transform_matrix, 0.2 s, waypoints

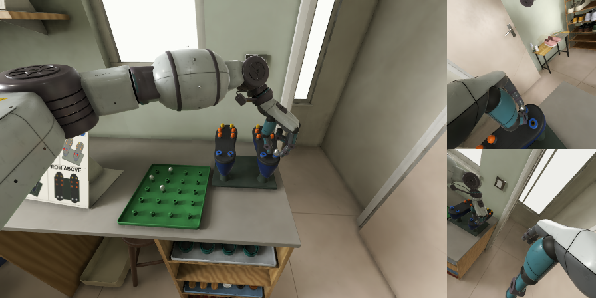R 469 -432 469, 0 0 -100, 100 0 0, 119, tips 21 -14 152, 30 130 154, 6 130 155. L 712 -145 174, -1 1 -100, 27 96 0, 6, tips 21 -40 152, 24 -77 154, 9 -56 78. Base. Head 3 36. Camera 243 6 514, 81 4 -59, 5 -100 0
right matrix: -0.001 1.000 0.002 0.469 1.000 0.001 -0.001 -0.432 -0.001 0.002 -1.000 0.469; gripper: 0.119; thumb: 0.021 -0.014 0.152; index: 0.030 0.130 0.154; middle: 0.006 0.130 0.155
left matrix: -0.963 0.270 -0.009 0.712 0.270 0.963 0.007 -0.145 0.011 0.005 -1.000 0.174; gripper: 0.006; thumb: 0.021 -0.040 0.152; index: 0.024 -0.077 0.154; middle: 0.009 -0.056 0.078
base: 0.000 0.000 0.000
head: 0.053 0.628

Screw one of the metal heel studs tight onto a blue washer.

right matrix: -0.001 1.000 0.002 0.469 1.000 0.001 -0.002 -0.433 -0.002 0.002 -1.000 0.469
left matrix: -0.997 -0.080 0.002 0.712 -0.080 0.997 -0.015 -0.145 -0.001 -0.015 -1.000 0.175; gripper: 0.005; thumb: 0.021 -0.042 0.152; index: 0.023 -0.076 0.154
